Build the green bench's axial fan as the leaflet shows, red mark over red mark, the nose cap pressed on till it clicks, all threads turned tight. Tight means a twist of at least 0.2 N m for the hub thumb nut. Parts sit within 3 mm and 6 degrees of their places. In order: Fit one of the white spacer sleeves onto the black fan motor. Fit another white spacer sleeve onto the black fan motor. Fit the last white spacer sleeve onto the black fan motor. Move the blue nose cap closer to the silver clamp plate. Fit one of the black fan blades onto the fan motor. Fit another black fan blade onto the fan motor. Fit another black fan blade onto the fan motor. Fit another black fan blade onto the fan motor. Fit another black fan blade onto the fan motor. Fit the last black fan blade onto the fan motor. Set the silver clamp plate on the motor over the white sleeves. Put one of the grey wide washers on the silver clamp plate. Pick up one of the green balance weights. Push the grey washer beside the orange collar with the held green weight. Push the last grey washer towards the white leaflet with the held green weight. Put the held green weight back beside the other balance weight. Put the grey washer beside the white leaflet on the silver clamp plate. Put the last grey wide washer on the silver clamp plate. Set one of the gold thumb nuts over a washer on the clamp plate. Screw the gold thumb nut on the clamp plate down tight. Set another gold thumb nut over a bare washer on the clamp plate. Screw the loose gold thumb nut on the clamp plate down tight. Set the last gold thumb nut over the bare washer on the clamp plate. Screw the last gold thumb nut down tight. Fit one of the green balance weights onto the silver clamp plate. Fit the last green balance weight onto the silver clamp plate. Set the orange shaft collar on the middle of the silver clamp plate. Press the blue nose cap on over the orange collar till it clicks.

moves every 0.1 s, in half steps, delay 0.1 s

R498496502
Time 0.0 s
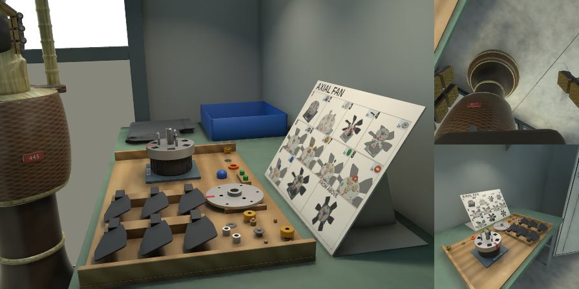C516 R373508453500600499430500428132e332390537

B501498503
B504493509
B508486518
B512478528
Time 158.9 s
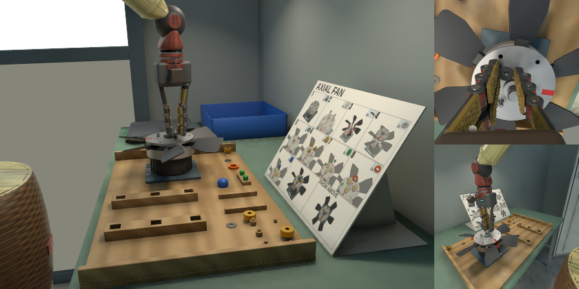C516 R469562498500600500407500463020e389433463

R498508498
R498508498
R498506498
hold
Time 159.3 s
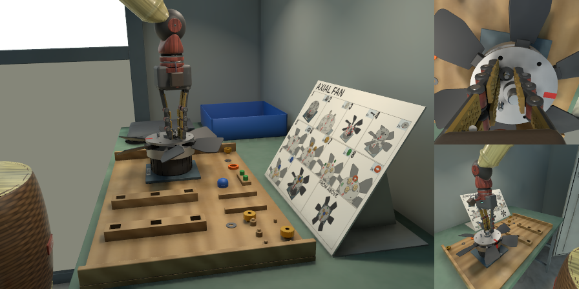C516 R469564498500600500407500463020e390434463

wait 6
R500496498500500500506
hold
hold
hold
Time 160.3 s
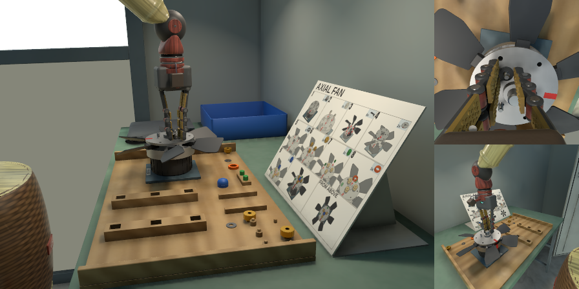C516 R469564498500600500407500463023e390434463

R498498496
hold
hold
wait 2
R498480498
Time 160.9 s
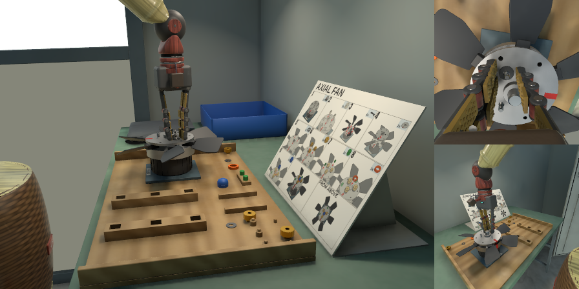C516 R469564498500600500407500463026e390434463

R500460496500500500503
R514444493
R531444486
R558472476
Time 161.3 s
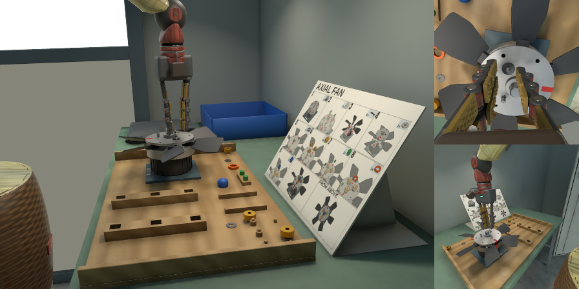C516 R471556497500600500407500463026e388432462

R580506466
R590526462
R590524462
R588522462
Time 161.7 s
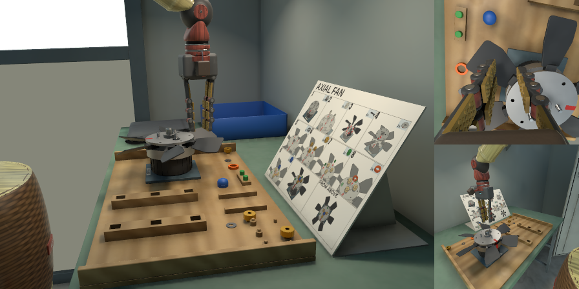C516 R488557490499600500407499463029e399437462

R586524462
R582538464
R574552469
R560564474
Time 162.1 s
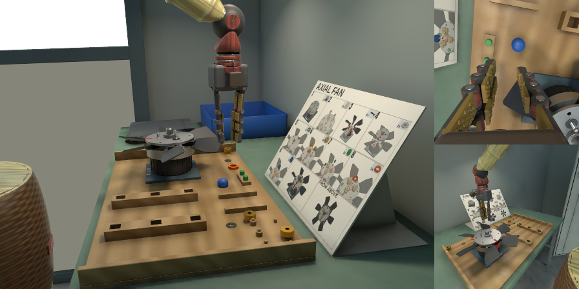C516 R509567482499600500407499463029e418449461

R545566481
R523554488
R508538495
R498518498
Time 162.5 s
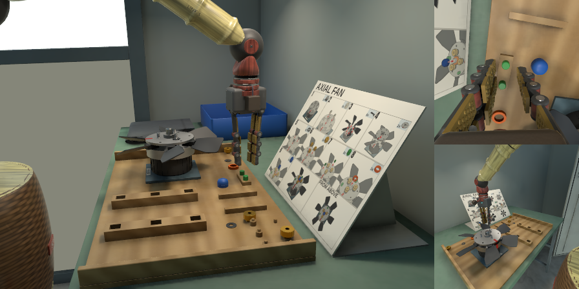C516 R515579479499600500407499463029e426456461

hold
hold
hold
R498516500500500500494
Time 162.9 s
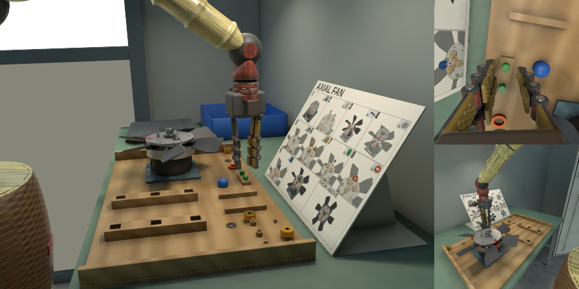C516 R515580479500600500407500463029e426457461

R498534500
R498538500
R500528500
R498514498
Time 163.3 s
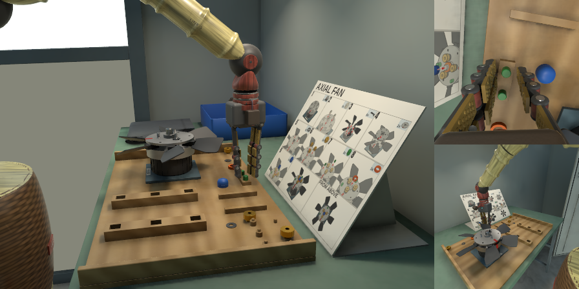C516 R515587479500600500407499463028e428460461

hold
hold
R498496498500500500483
hold
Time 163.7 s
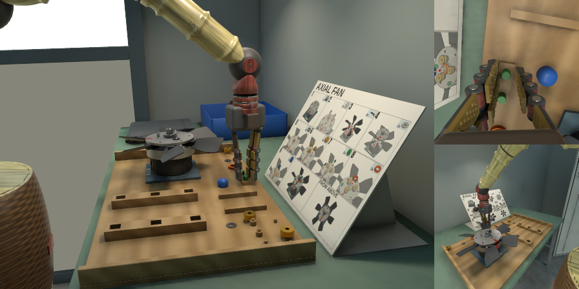C516 R515588479500600500407500463022e429460462

hold
hold
hold
hold
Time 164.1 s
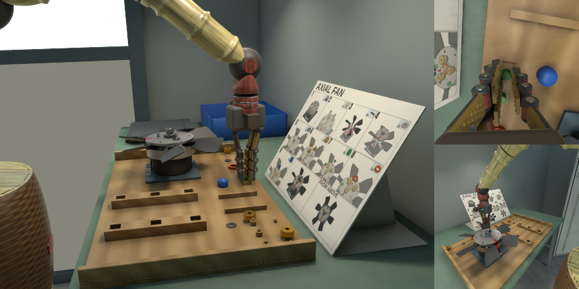C516 R515588479500600500407499463012e429461462

hold
hold
R500486498
R498474500
R496452504
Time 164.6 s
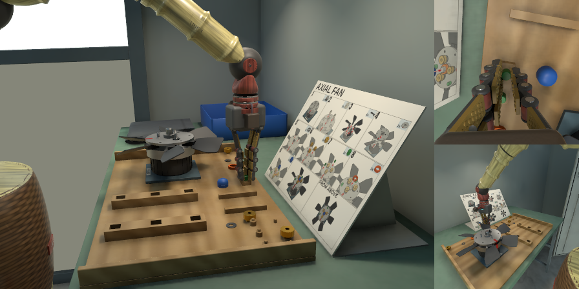C516 R515588479500600500407499463011e429460462

R495436510500498500500
R492418529
R489410545500498500500
R488406557500498500500
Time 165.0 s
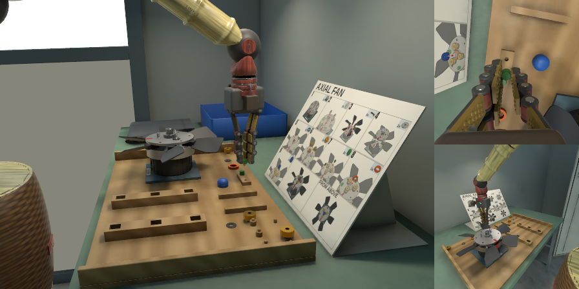C516 R514572484500600500407500462011e422453463

R485416565
R482446579500498502500
R478478594
R477510602502496500500
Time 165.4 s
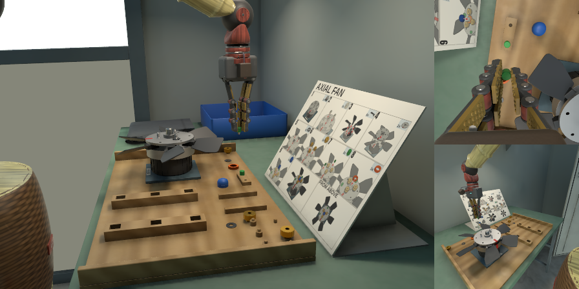C516 R511558498500600499408500461011e418449468

R477526600
R478542588502498500500
R483558569502498500500
R491578539502498500500
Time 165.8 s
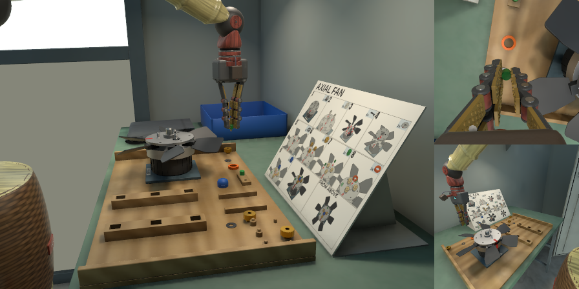C516 R507564519500600499409500459011e419453478

R497588510
R498576496
R498550494
R498520494
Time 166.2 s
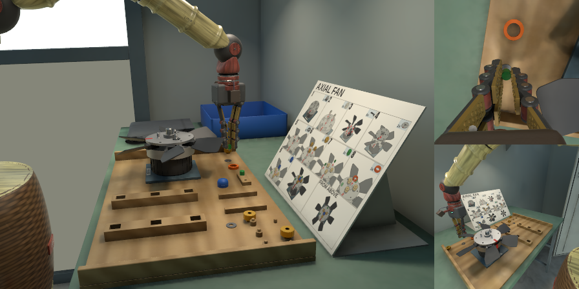C516 R506581525499600500409499459011e423461483

R498504496
hold
hold
hold
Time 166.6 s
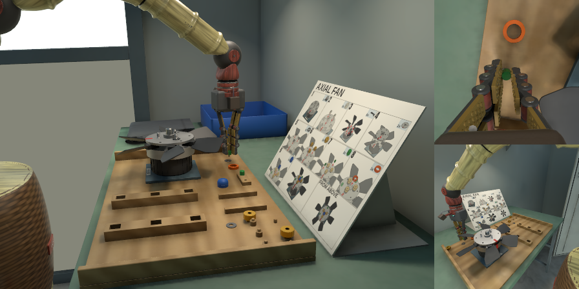C516 R506585525500600500409500459011e424463483

R498500500
R496502504
R496504506
R496504506
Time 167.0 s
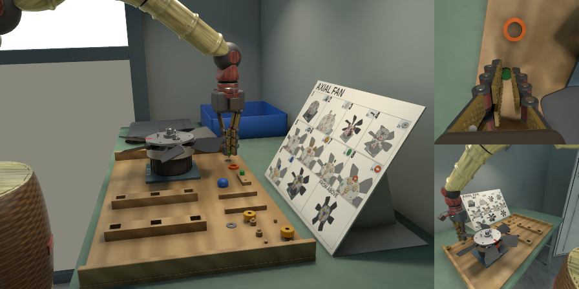C516 R506585526500600500409500459011e424463484

R496504504
R496504504
R496506502
R496508500
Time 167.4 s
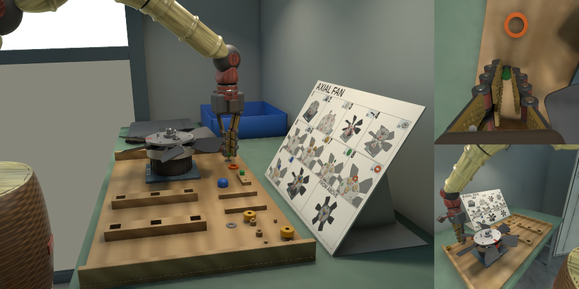C516 R505588527500600500409500459011e425464485

R498508498
R498508498
R498508498
R498496498
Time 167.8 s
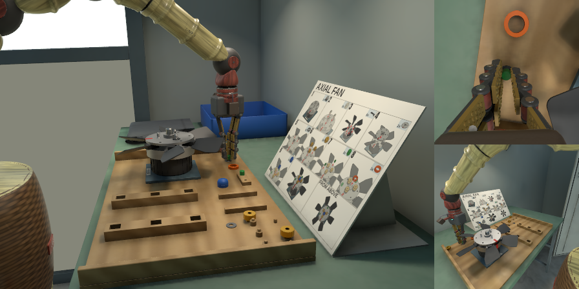C516 R505589527500600500409500459011e425465485

hold
hold
hold
hold
hold
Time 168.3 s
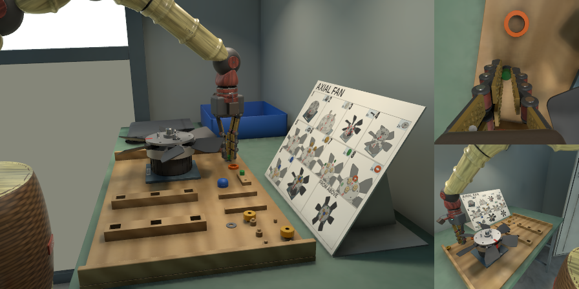C516 R505589527500600500409500459011e425465485

R506496498
R514498497
R524498498
R532498500
R534498500
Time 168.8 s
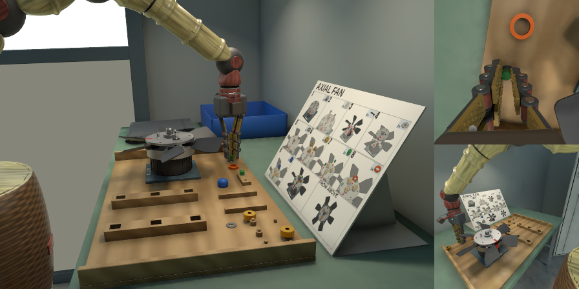C516 R509589527500600500409500459011e428468485

R532498498
R526498498
R516496499
R506494500
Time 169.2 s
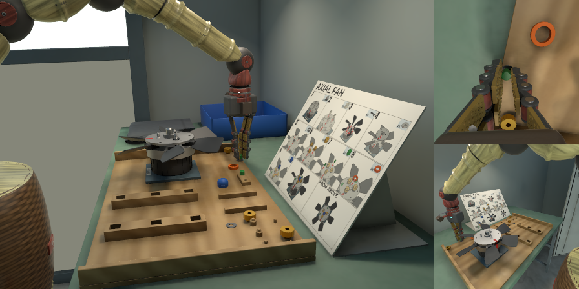C516 R515589528499600500409499459011e431471486

R498490498
R496484498
R498478496
R503474488
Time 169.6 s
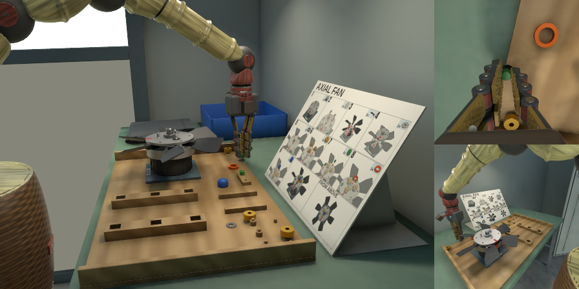C516 R516588528500600500409500459011e431471486

R507476481
R505484484
hold
hold
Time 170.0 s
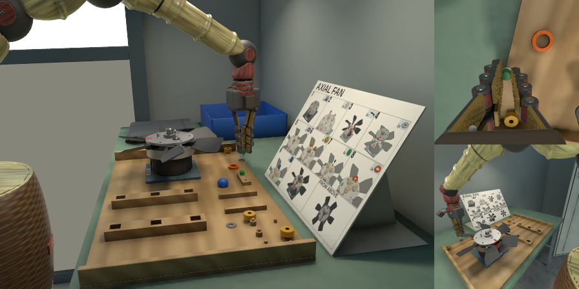C516 R517584525500600500409500459011e431469484

hold
R495482484
R494466466
R492446448500502500500
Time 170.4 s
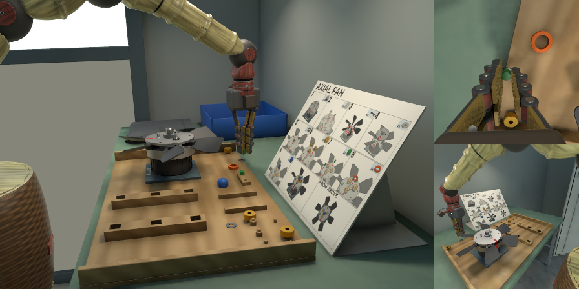C516 R517583524500600500409500459011e430468483

R491434434500504500500
R491426426500506500500
R489426423500506500500
R488432419498506502500
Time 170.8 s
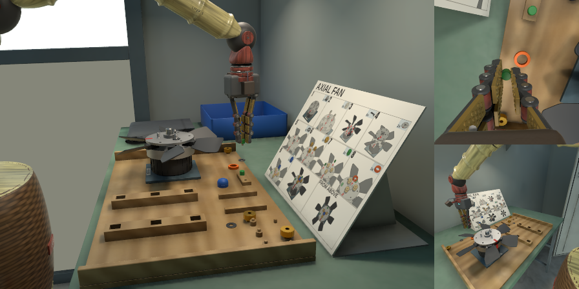C516 R515570511501600500408501461011e425458475

R488444413498508502500
R489474403500508502500
R487500397500508500500
R487518395498508500500
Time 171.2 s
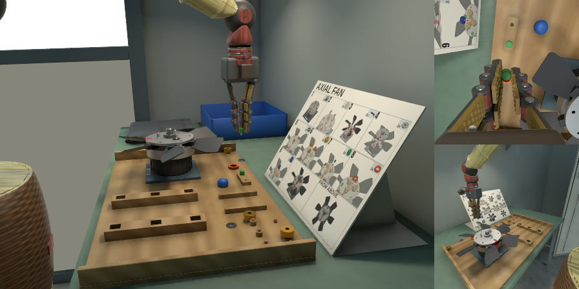C516 R513560492500600501406500466011e419449465

R487522397498508500500
R485526399498508500500
R485526399500508500500
R485524397500508500500
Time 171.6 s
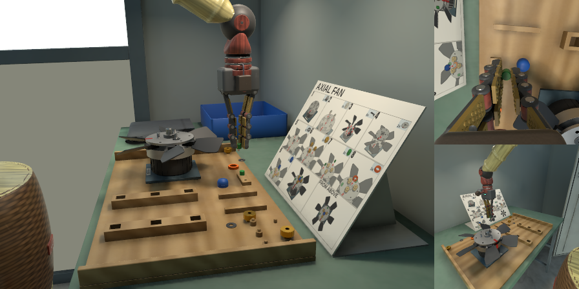C516 R510566467500600500404500473011e417447453

R487524397498508500500
R487526397498506500500
R487524399498506500500
R485524399498506500500
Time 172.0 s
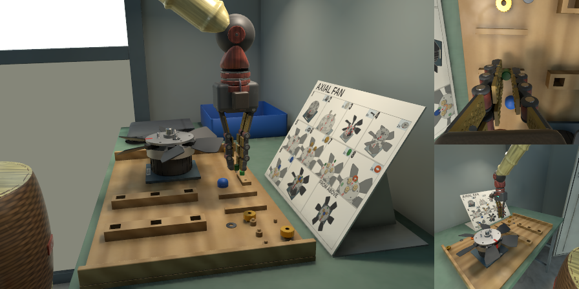C516 R508571448500600500403500477011e417447446

R485526401498506500500
R487528407500506500500
R490530418500506498500
R492534448
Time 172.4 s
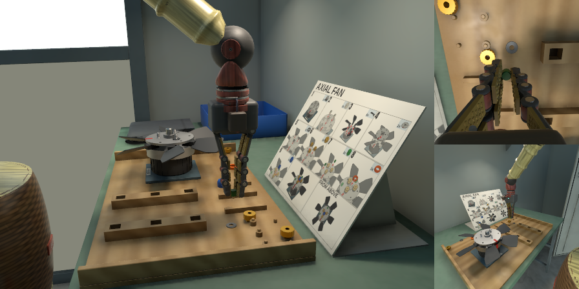C516 R505578426500600501402500482011e418449436

R495532480
R496518500
R498504504498500500500
R498496502
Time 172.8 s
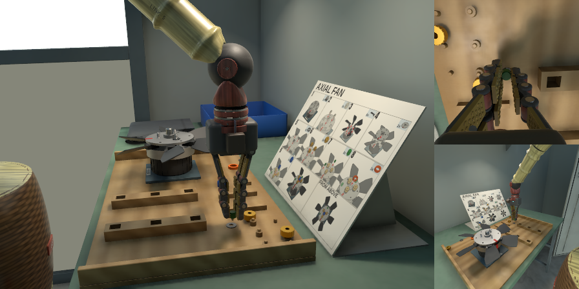C516 R504585419500600500401500483011e420452433

hold
hold
hold
R498496504
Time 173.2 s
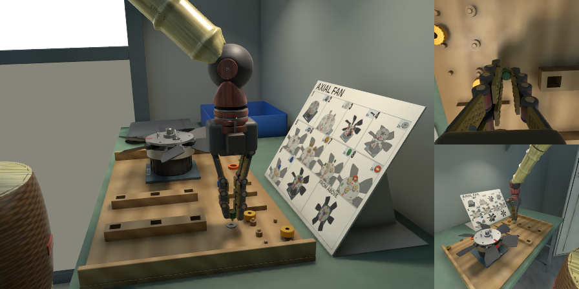C516 R504585419500600500401500484011e420452433

hold
hold
R496496502
hold
hold
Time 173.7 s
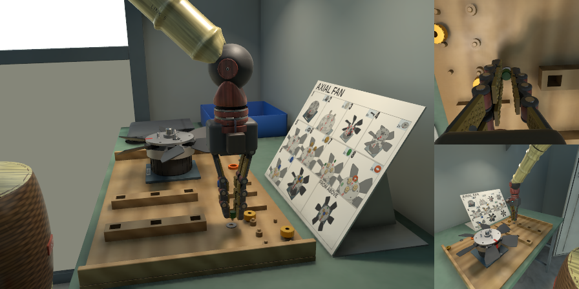C516 R504585419500600500401500484011e420452433

R498498502
R496500506
R497504508
R497504508
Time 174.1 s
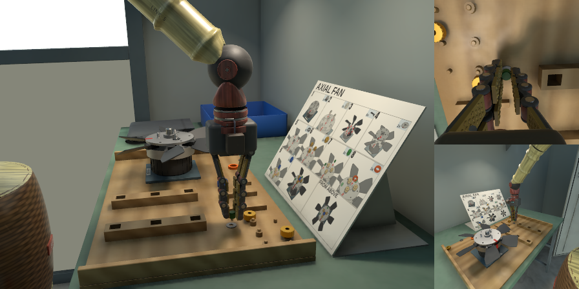C516 R504585420500600500401500483011e420452433

R497506508
R495506508
R496506504
R498506502
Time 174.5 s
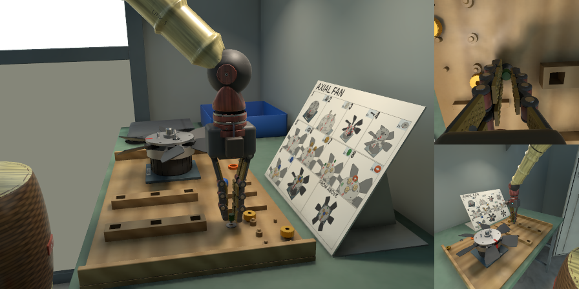C516 R503588422500600500401500484011e421453434

R498508500
R498508500
R498506500
R498496502
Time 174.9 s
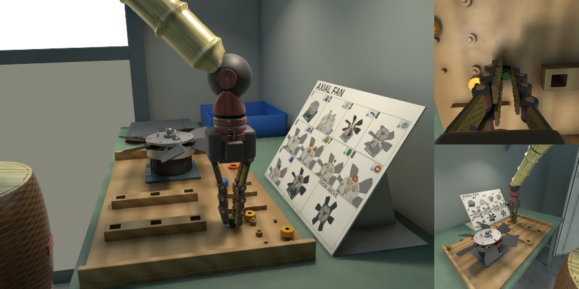C516 R503589422500600500401500484011e422454434

hold
R498496500
hold
hold
hold
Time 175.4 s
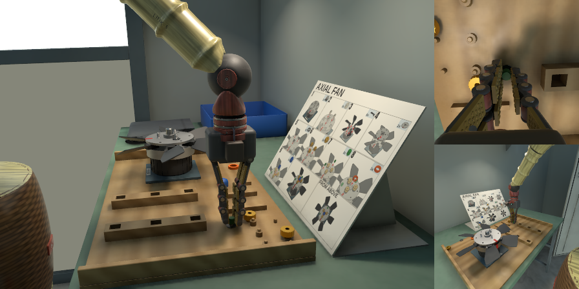C516 R503589422500600500401500484011e422454434

R493496509
R487498517
R478498526
R472498532
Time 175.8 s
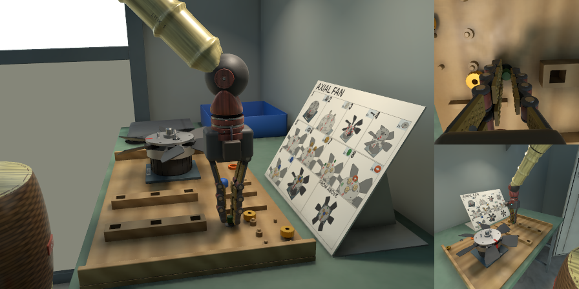C516 R502589424500600500401500484011e421453435

R472498534
R476498534
R481496537
R481498549502498502500
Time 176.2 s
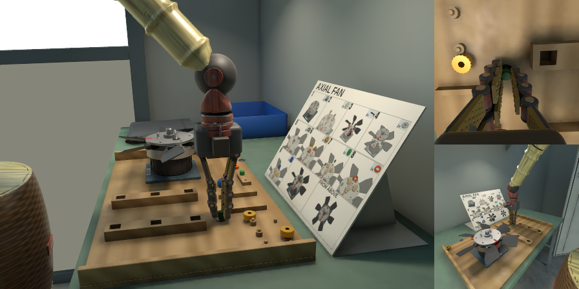C516 R498589429501600498401501485011e418451438

R478498564
R479498572
R485498569
R500498532
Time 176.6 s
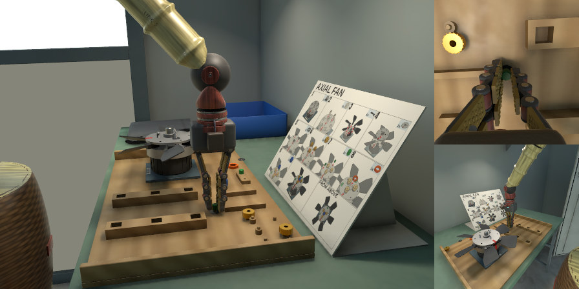C516 R495589442500600499401500483011e416449444

R511500513
R517498511
R523498516
R529502520
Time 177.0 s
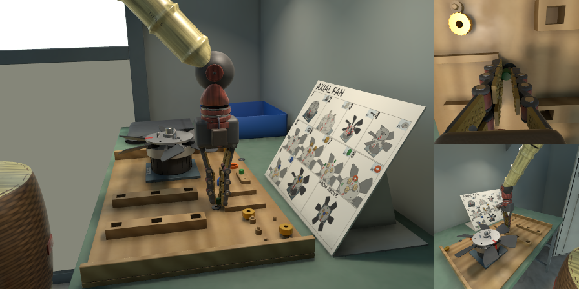C516 R498588445500600500401500483011e418451445

R539502517
R547498513
R551496510
R555496510
